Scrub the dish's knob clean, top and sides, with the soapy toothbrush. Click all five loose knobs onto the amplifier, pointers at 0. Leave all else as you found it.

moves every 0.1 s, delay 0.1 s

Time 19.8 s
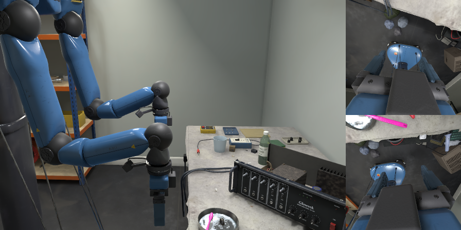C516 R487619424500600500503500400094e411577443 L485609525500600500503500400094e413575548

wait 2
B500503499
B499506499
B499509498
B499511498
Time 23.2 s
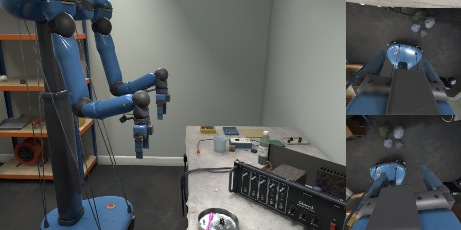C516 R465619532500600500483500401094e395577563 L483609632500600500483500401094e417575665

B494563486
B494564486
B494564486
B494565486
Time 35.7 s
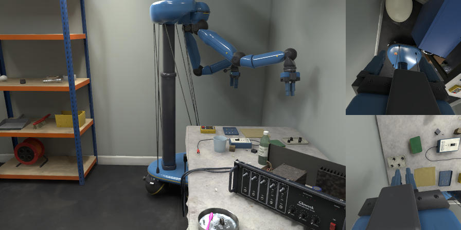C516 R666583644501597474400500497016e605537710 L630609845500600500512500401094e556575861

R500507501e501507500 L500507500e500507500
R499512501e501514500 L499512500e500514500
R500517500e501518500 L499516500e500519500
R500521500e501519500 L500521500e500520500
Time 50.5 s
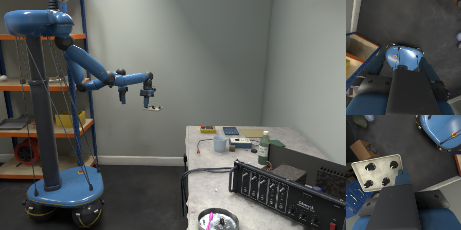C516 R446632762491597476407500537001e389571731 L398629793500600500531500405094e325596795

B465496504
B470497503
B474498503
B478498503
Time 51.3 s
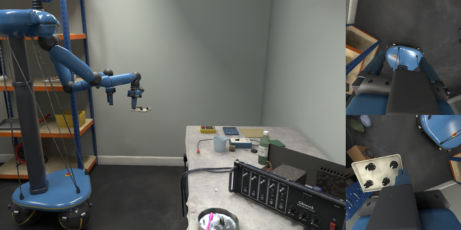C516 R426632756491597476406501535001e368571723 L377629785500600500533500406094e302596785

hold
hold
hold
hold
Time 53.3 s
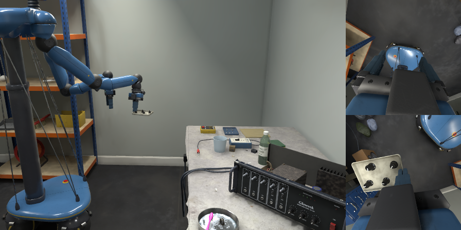C516 R432632732492597475405500531001e374571698 L382630760500600500537500407094e306596758

B495455509
B495453509
B495451510
B495449510
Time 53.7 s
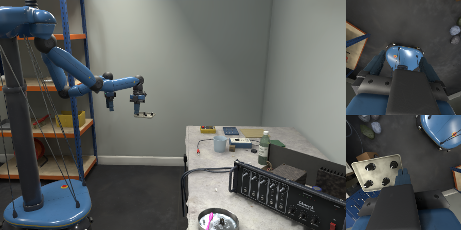C516 R437632717493597475404500528001e380571681 L386630743500600500540500408094e310596739

B494447510
B494445511
B494443511
B494442511
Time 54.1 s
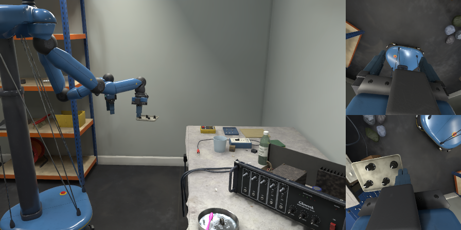C516 R443632698494597475403500525001e387571662 L391630723500600500543500410094e315596717

B494441512
B494439512
B494438512
B494437512
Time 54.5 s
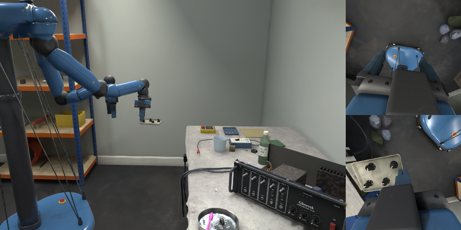C516 R450632678495597475402500522001e395571640 L397630701500600500546500411094e322596693

B494436513
B493435513
B493435513
B493435513
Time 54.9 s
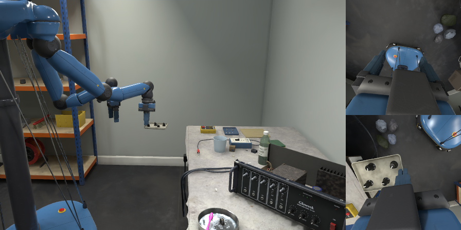C516 R458632660496597474402500518001e406571617 L404630680500600500549500413094e330596667

B494435513
B493435513
B493435513
B493436512
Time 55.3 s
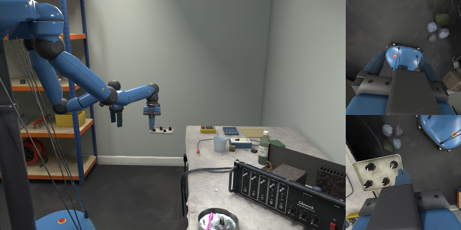C516 R467632639497597474401500514001e417571593 L413630657500600500553500415094e339596640

B494436512
B494437512
B494437513
B494438512
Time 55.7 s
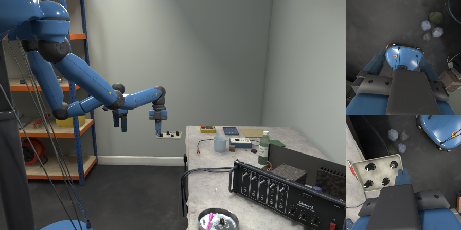C516 R479632616498597474400500510001e429571571 L424630632500600500556500417094e350596615

B494440512
B494441512
B494443511
B494444511
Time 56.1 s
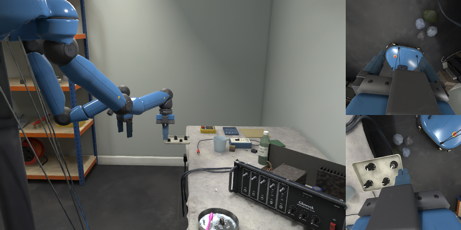C516 R490632597499597474400500506001e441571551 L434630611500600500559500419094e360596591

B494446511
B495448510
B495450509
B495452509
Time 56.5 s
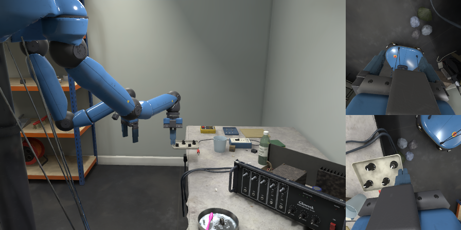C516 R499632581500597474400500503001e453571532 L444629593500600500562500421094e371596571

B495454509
B495457509
B496460508
B496462508
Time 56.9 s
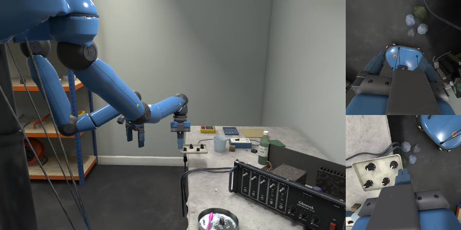C516 R508632567500597474400500500001e463571517 L452630578500600500564500423094e380596553

B496465507
B496468506
B497470506
B497473506
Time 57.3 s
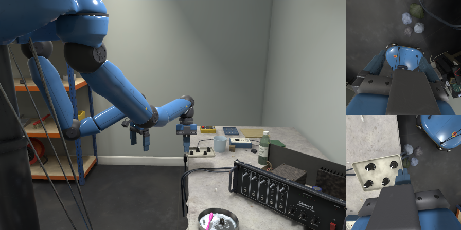C516 R514632558501597474400500498001e471571506 L458630568500600500565500424094e387596540

B498477505
B498480503
B498483503
B498486503
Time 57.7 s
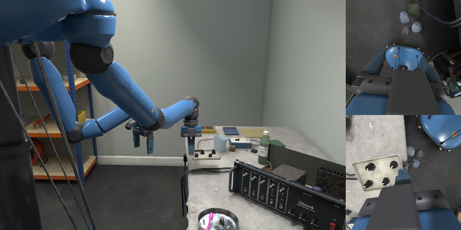C516 R519632551501597474400500497001e477571498 L463629560500600500566500425094e393596531

B499489502
B499492501
hold
hold
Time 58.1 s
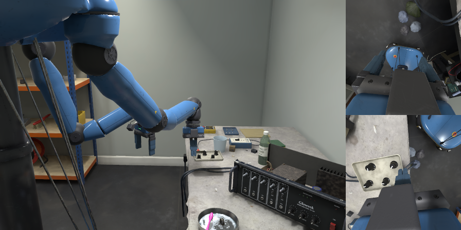C516 R522632548501597474400500496001e480571495 L465630556500600500567500426094e395596527

hold
R499506492
R499513482500501500500
R499520472
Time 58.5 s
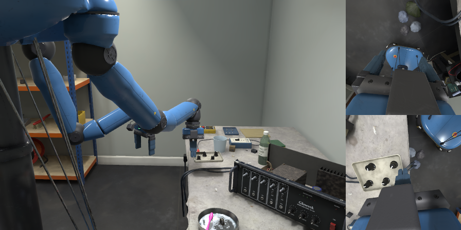C516 R521634546501597474400500496001e480572493 L465630557500600500567500426094e395596527

R499524467500502500500
R498529468
R497530475500501500500
R498524486
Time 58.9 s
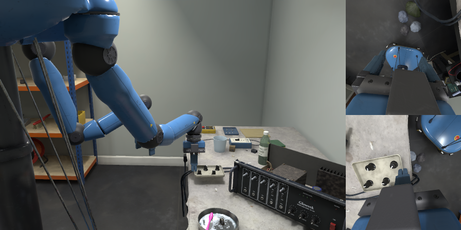C516 R521645532500597474400500499001e476581483 L465629556500600500567500426094e395596527

R499516496
R500510500
R500506500500500500515
R500503500
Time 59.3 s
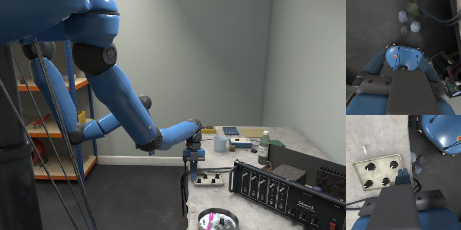C516 R521652530500597474400500499001e476583480 L465630556500600500567500426094e395596527

hold
hold
hold
hold
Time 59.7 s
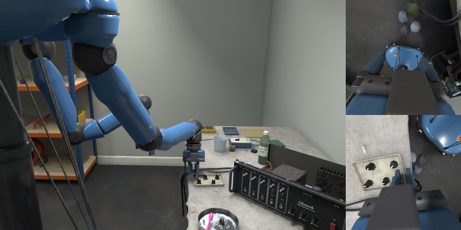C516 R521653530500597474400500499016e476583480 L465630556500600500567500426094e395596527

R500498499
R500488499
R501478495500499500500
R506478478502493501500
R512483460503486502512
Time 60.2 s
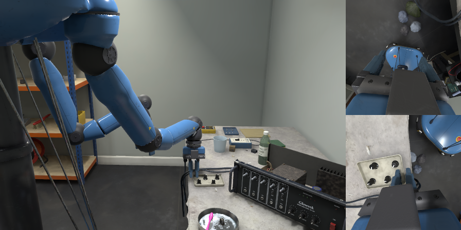C516 R521649530500597474400500499016e475584479 L465630556500600500567500426094e395596527

R514486451503483502500
R514487450503482502500
R513489451503482502500
R512491453503482503500
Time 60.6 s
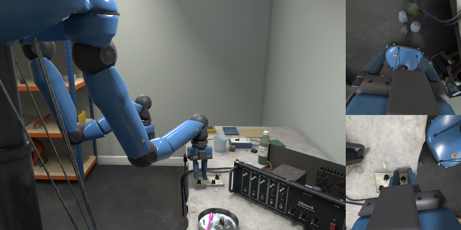C516 R527641510503598480403498475028e471592464 L465630556500600500567500426094e395596527

R512492455503482503500
R511492457503482502500
R510494458503481502500
R510495459503481502500
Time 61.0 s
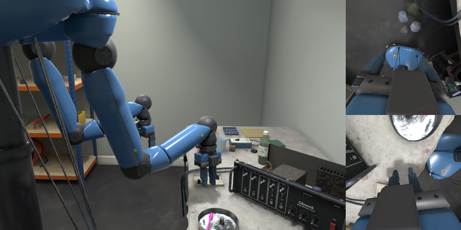C516 R532637492504599486412496452028e467595452 L465630556500600500567500426094e395596527

R510496460504482502500
R510497462504482503500
R509498462503482503500
R509498462503482502500
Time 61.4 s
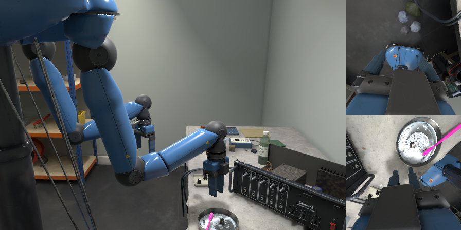C516 R537635472503600494432498427028e464597445 L465630556500600500567500426094e395596527

R507499465503483502500
R506500470502485502500
R504504480501490501500
R502508491501495500500
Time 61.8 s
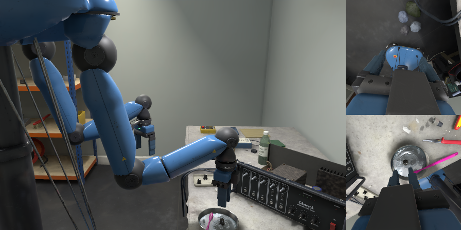C516 R540635458501600499451500413028e465597442 L465630556500600500567500426094e395596527

R500506497
hold
hold
hold
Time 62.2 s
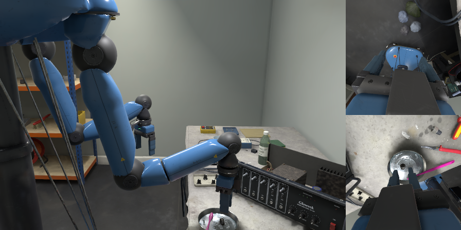C516 R541637454500600500457500410028e465597441 L465630556500600500567500426094e395596527

R497505503500498500500
R494511506500495500500
R494518506500494500500
R495523505500495500500
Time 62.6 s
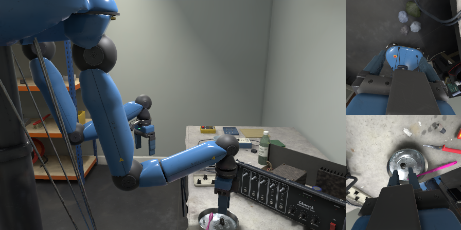C516 R540641456500600500461500408028e463597441 L465630556500600500567500426094e395596527

R497522503500497500500
R499518501
R500512500
R500507500
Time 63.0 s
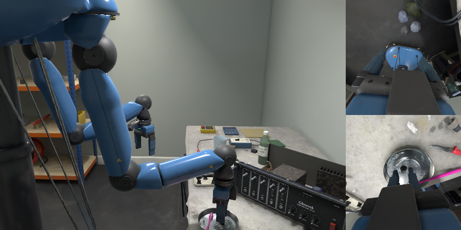C516 R539650457500600500465500406028e461598441 L465630556500600500567500426094e395596527

R500503500
R500501499
hold
R499500500500500500472
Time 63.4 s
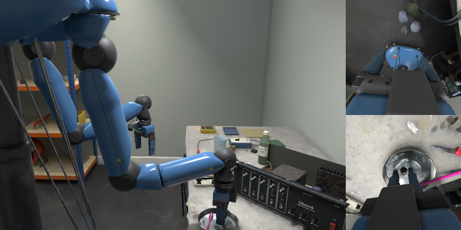C516 R539651457500600500465500406028e461598441 L465630556500600500567500426094e395596527

hold
hold
hold
hold
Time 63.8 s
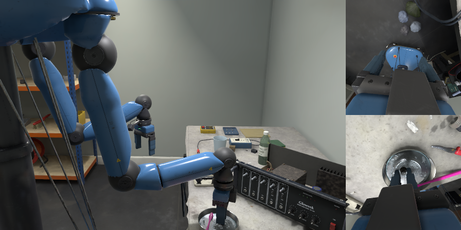C516 R539651457500600500465500406014e460598441 L465630556500600500567500426094e395596527

hold
R500493500 L503498498500501499460
R500481500 L510495494499503498460
R502476500501500496500 L517491490497505496460
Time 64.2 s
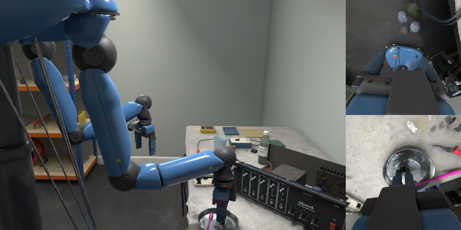C516 R539649457500600500465500406013e461598441 L466629556501600500566499425094e395596527

R503478501503500489500 L522488487495506493500
R502479504507502488500 L523487486493505491460
R500477507512504491500 L521488487492505490468
R499479510515505496500 L520489489491504491500
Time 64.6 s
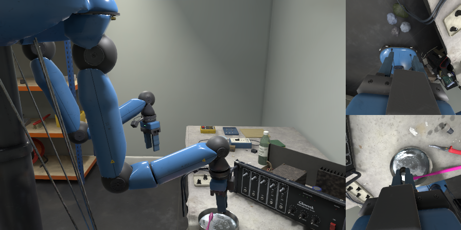C516 R540639458514599508464513408013e456598440 L476624550512599491559486420044e399595528

R499484511517505499500 L519488489491504491500
R499487512517505501500 L519488489491504491500
R498487513517505502500 L520489489490504492500
R497487513518504502500 L519489489490504493500
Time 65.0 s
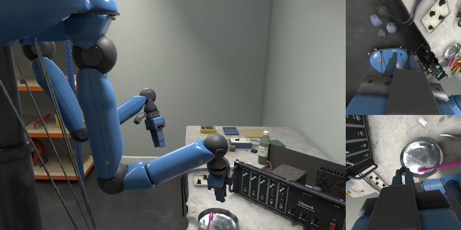C516 R539632463517594529458533416013e453599438 L483619546523595479552470420034e402594530

R496487514518503503500 L519487489490504492500
R496487515517502504500 L518487489489504493500
R496488516517502504500 L519487489489504493500
R496488516517502505500 L519488489489504494500
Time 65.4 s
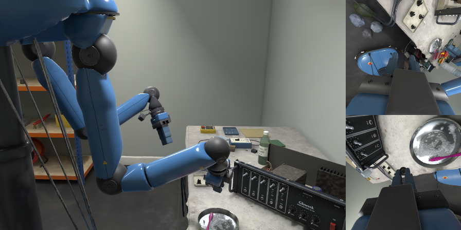C516 R537626470514583555451553431013e452599438 L493613541532586460541450424034e406592532

R495488516517501506500 L518488489488503495500
R495488516517500506500 L517488489488503495500
R495488516517499507500 L517488489488503495500
R495488515517499508500 L516488489487503496500
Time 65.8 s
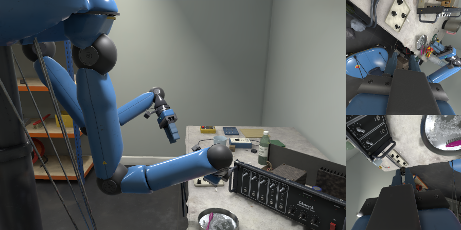C516 R535620477507567574444564447013e453599437 L501608536536575444532434432034e411589535

R495488515516499508500 L515489489487503497500
R495488515515499508500 L515489489487502497500
R495488515515498508500 L514490489487502498500
R495488514516497509500 L513490489487502498500
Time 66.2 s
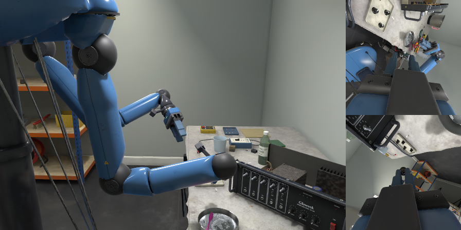C516 R533615484498548588436567462013e454599437 L508603531537560429526420446034e416586538

R495489514515497510500 L512491489487501499500
R494489514515497510500 L511491489487501499500
R494489513515497510500 L510492489487501500500
R495489512514496510500 L510492489487500500500
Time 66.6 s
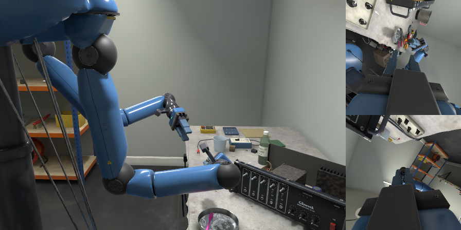C516 R530610490488525596428564475013e457598437 L514600526536544418524410463034e420583540

R496488512513496510500 L510493489487500501500
R495488512514496511500 L509494489487501501500
R495488512514496511500 L509494487487501502500
R495488512512495510500 L509496484488501503500
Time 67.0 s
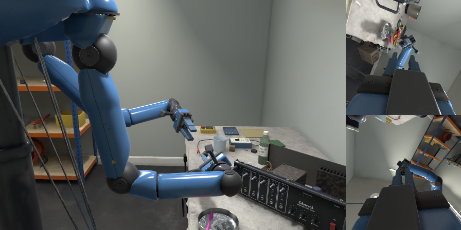C516 R528605495480502598419556483013e460598438 L518597521535527410525405481034e424581541

R494487513511494509500 L508497481491502504500
R494487513509494506500 L506500482494503504500
R495488512506495502500 L504501486
R497491509503496500500 L502501492499501501500
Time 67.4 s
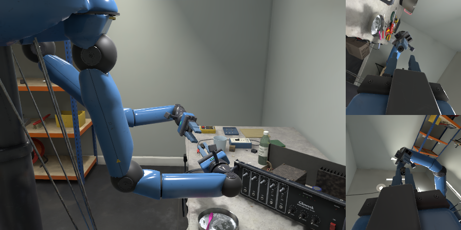C516 R526600501472484595414549483013e463597439 L522596513531517406529405492034e429577540

R498495504
hold
hold
hold
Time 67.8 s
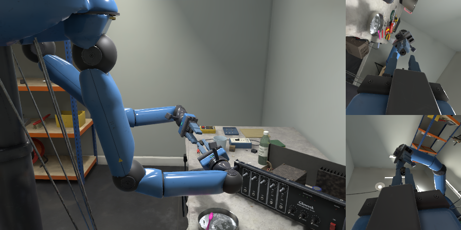C516 R525598503470483594415549482013e464597440 L522596512530517406530405493034e430577539

hold
L502501493
L504502486
L504503485
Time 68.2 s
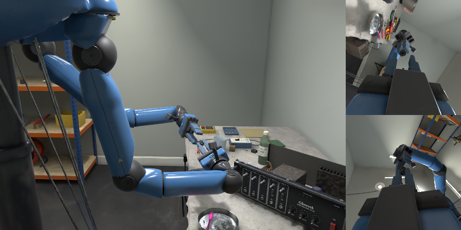C516 R525598503470483594415549482013e464597440 L523597510530517406530405493034e430577539

L503502489
L502501493
L501501496
hold
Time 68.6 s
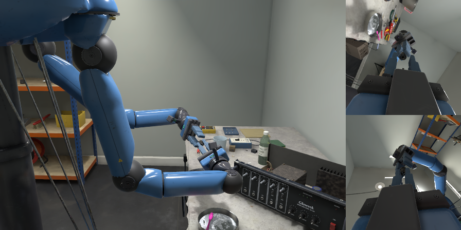C516 R525598503470483594415549482013e464597440 L524597506530517406530405492034e431577536

L500500500
L500499500500500500466
hold
L500500500
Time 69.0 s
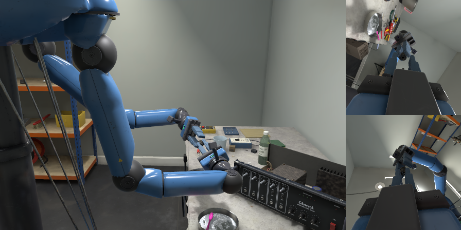C516 R525598503470483594415549482013e464597440 L524598505530517406530405493034e431577536

hold
hold
hold
R500500500500500500515
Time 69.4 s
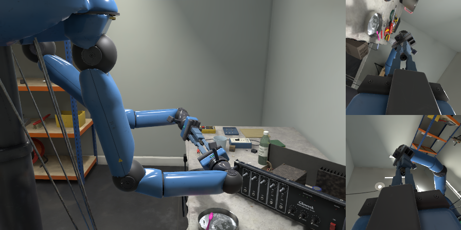C516 R525598503470483594415550482013e464597440 L524598505530517406530405493018e431577536

L500499500
hold
hold
hold
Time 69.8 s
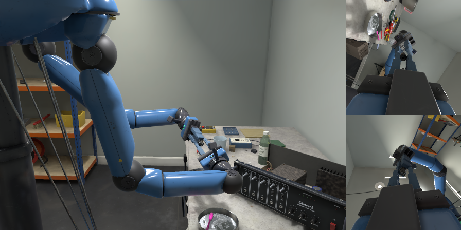C516 R525598503470483594415550482027e464597440 L524598505530517406530405493018e431577536

hold
R500500498
R503502489500501501500
R506503480500502501500
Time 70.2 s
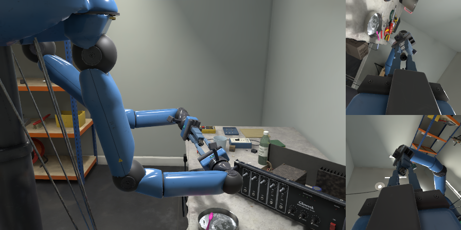C516 R525598503470483594415550482028e464597439 L524598505530517406530405493018e431577536

R509504477498507501500
R509505477495512501500
R506507478490511501500
R504507480486508500500
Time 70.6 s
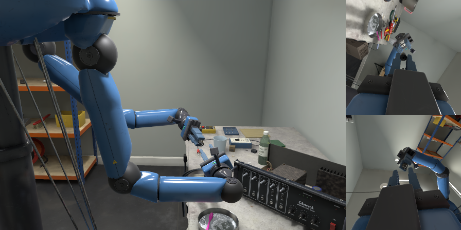C516 R529600493480486597413547489028e461598437 L524598505530517406530405493018e431577536

R503507482484507500500
R502508484483506501500
R501508486483505501500
R501508486483506502500
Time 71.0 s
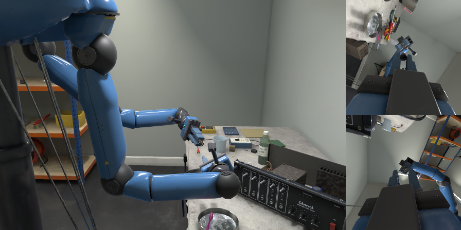C516 R530604484492513599411544488028e456598437 L524598505530517406530405493018e431577536

R500508485484507503500
R499508485484507503500
R499508485484508503500
R500508485485508503500
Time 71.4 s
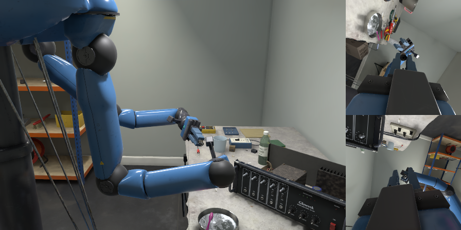C516 R531608477502537593408537487028e452599437 L524598505530517406530405493018e431577536

R499508484485508504500
R499508484485509505500
R498509484486509505500
R498509485486509505500
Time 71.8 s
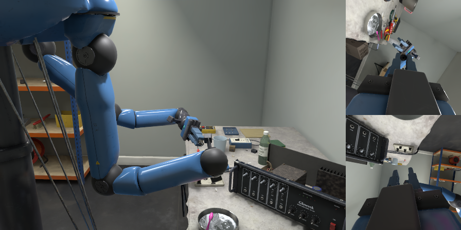C516 R530611471510555583405530491028e449599437 L524598505530517406530405493018e431577536

R498509485486510505500
R497509484486510505500
R497510484487510506500
R497510485487510506500
